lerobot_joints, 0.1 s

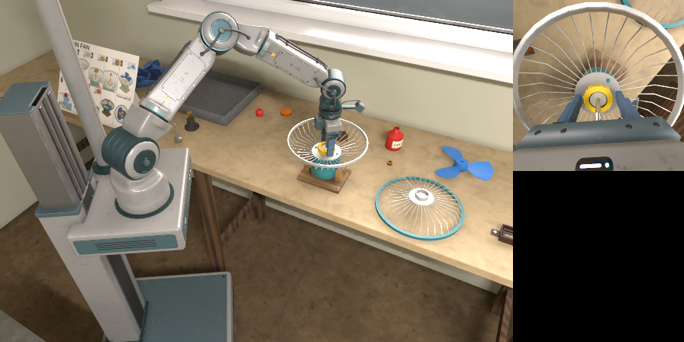R joints -46 53 -42 85 40 58 -10, 612 199 903, 0 0 -100, 6 -100 0, 64. Torso joints 535. Base. Camera 369 -856 1753, 1 75 -66, 100 -5 -5
{"j1.pos": -45.8, "j2.pos": 53.1, "j3.pos": -42.4, "j4.pos": 85.3, "j5.pos": 40.0, "j6.pos": 57.6, "j7.pos": -10.4, "grip.pos": 58, "t1.pos": 535.5, "forward.pos": 0.0, "left.pos": 0.0, "turn_left.pos": 0.0}

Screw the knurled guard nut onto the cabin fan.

{"j1.pos": -43.0, "j2.pos": 51.3, "j3.pos": -37.1, "j4.pos": 85.2, "j5.pos": 35.0, "j6.pos": 55.7, "j7.pos": -34.7, "grip.pos": 58, "t1.pos": 536.1, "forward.pos": 0.0, "left.pos": 0.0, "turn_left.pos": 0.0}
